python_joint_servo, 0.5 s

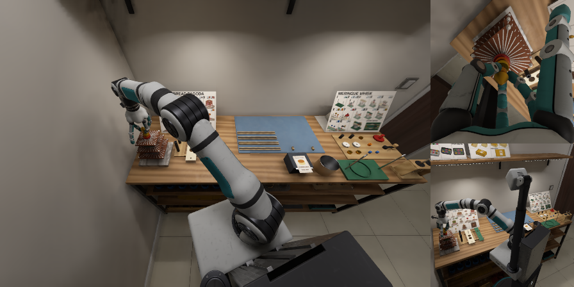R joints -28 45 60 2 70 137, 671 341 1109, 5 6 -100, -33 -94 -7, 16, tips 0 -15 146, 100 -33 140, 9 12 147, -10 14 146, -89 -29 145. Torso joints 746. Base. Camera 14 163 1685, 58 -22 -78, -35 -94 0
arm.servo_j([-0.495, 0.791, 1.052, 0.035, 1.225, 2.398])
arm.gripper.move(0.016)
arm.move_thumb(0.000, -0.015, 0.146)
arm.move_index(0.100, -0.033, 0.140)
arm.move_middle(0.009, 0.012, 0.147)
arm.move_ring(-0.010, 0.014, 0.146)
arm.move_little(-0.089, -0.029, 0.145)
torso.move(0.746)
base.move(0.000, 0.000, 0.000)

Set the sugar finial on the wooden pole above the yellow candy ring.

arm.servo_j([-0.496, 0.799, 1.064, 0.036, 1.205, 2.398])
arm.gripper.move(0.000)
arm.move_thumb(-0.001, -0.007, 0.142)
arm.move_middle(0.007, 0.010, 0.145)
arm.move_ring(-0.004, 0.004, 0.140)
